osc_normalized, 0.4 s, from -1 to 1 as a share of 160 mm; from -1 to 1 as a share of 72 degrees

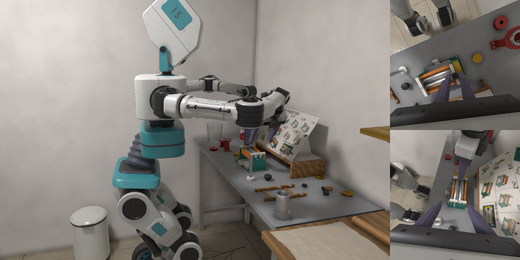R 488 -62 173, -6 55 -83, 99 10 0, 82. L 486 111 114, 0 0 -100, 13 99 0, 26. Base. Camera 0 -1262 536, 15 96 -24, 99 -15 -1

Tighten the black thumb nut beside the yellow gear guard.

[0.000, 0.000, 0.000, 0.000, 0.000, 0.000, -0.29, 0.002, 0.000, 0.004, -0.003, 0.002, 0.697, 0.59, 0.000, 0.000, 0.000]
